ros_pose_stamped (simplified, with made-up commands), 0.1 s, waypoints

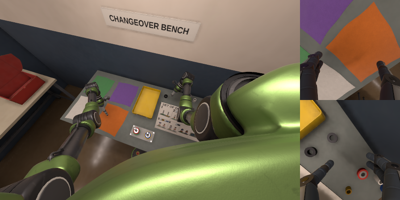R 495 -468 123, 16 -11 -98, 27 -95 16, 78, tips 0 -48 145, 12 47 147, -12 47 147. L 599 220 123, 0 0 -100, -100 0 0, 126, tips 0 75 145, 12 -74 147, -12 -74 147. Base. Head -22 62. Camera 95 -25 981, 43 -17 -88, -37 -93 0
right_pose: {position: {x: 0.4954, y: -0.4684, z: 0.1233}, orientation: {x: 0.985, y: 0.143, z: 0.074, w: 0.068}}
right_gripper: {position: 0.0784}
right_thumb: {thumb_x: 0.0000, thumb_y: -0.0483, thumb_z: 0.1453}
right_index: {index_x: 0.0115, index_y: 0.0470, index_z: 0.1466}
right_middle: {middle_x: -0.0115, middle_y: 0.0473, middle_z: 0.1467}
left_pose: {position: {x: 0.5995, y: 0.2201, z: 0.1234}, orientation: {x: 0.707, y: -0.707, z: -0.001, w: 0.001}}
left_gripper: {position: 0.1261}
left_thumb: {thumb_x: 0.0000, thumb_y: 0.0752, thumb_z: 0.1454}
left_index: {index_x: 0.0115, index_y: -0.0741, index_z: 0.1465}
left_middle: {middle_x: -0.0115, middle_y: -0.0741, middle_z: 0.1465}
base: {forward: 0.0000, left: 0.0000, turn_left: 0.000}
head: {pan: -0.383, tilt: 1.083}

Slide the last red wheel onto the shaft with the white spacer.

right_pose: {position: {x: 0.4381, y: -0.5486, z: 0.1042}, orientation: {x: 0.972, y: 0.226, z: 0.033, w: 0.049}}
right_gripper: {position: 0.0783}
right_thumb: {thumb_x: 0.0000, thumb_y: -0.0479, thumb_z: 0.1453}
right_index: {index_x: 0.0115, index_y: 0.0468, index_z: 0.1465}
right_middle: {middle_x: -0.0115, middle_y: 0.0477, middle_z: 0.1467}
left_pose: {position: {x: 0.5992, y: 0.2208, z: 0.1240}, orientation: {x: 0.707, y: -0.707, z: 0.000, w: 0.000}}
base: {forward: 0.0003, left: -0.0005, turn_left: 0.000}
head: {pan: -0.386, tilt: 1.082}
